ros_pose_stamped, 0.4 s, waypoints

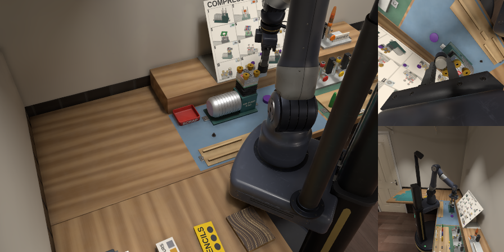R 232 -302 205, 1 -1 -100, -36 93 -1, 28. Base. Camera -31 794 964, 32 -63 -71, -89 -46 1
pose: {position: {x: 0.2316, y: -0.3025, z: 0.2046}, orientation: {x: -0.181, y: 0.983, z: -0.004, w: 0.003}}
gripper: {position: 0.0281}
base: {forward: 0.0000, left: 0.0000, turn_left: 0.000}

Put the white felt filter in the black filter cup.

pose: {position: {x: 0.2313, y: -0.3027, z: 0.1981}, orientation: {x: -0.181, y: 0.983, z: -0.003, w: 0.003}}
gripper: {position: 0.0255}
base: {forward: 0.0000, left: 0.0001, turn_left: 0.000}
